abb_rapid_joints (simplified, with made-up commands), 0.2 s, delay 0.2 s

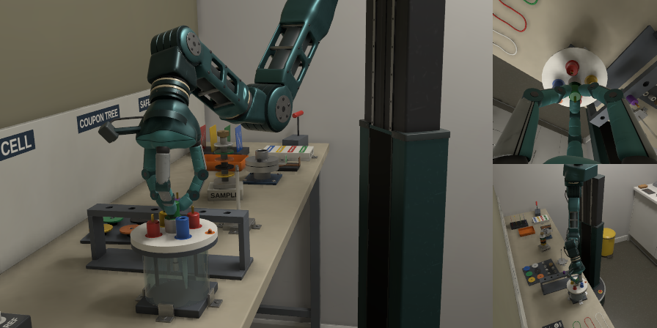R joints -39 35 90 19 -89 155, 465 350 165, 1 0 -100, -36 -93 0, 13, tips 0 -15 151, 13 7 151, -13 7 151. Torso joints 760. Base. Camera 556 1211 423, -23 -95 -23, -97 25 -3
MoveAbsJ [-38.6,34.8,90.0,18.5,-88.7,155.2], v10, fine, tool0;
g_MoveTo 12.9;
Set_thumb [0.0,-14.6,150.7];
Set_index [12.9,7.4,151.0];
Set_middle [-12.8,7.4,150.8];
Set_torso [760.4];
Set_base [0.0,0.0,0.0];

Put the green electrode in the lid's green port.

MoveAbsJ [-38.6,34.5,88.8,18.5,-87.6,154.8], v30, fine, tool0;
g_MoveTo 0.0;
Set_thumb [0.0,0.9,142.2];
Set_index [-7.3,-4.9,137.3];
Set_middle [7.2,-4.6,137.4];
Set_base [-0.1,0.0,0.0];
